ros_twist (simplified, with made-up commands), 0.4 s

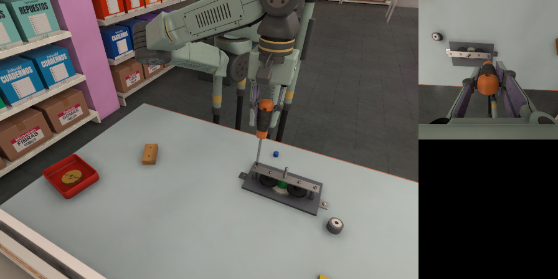R 554 278 215, 0 0 -100, 18 -98 0, 30. Base. Camera 1002 440 520, -64 -45 -63, -57 82 0

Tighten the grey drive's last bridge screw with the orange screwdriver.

twist: {linear: {x: -0.005, y: 0.003, z: 0.000}, angular: {x: -0.01, y: -0.01, z: 2.20}}
gripper: {position: 0.000}
cmd_vel: {linear: {x: 0.000, y: 0.000}, angular: {z: 0.000}}
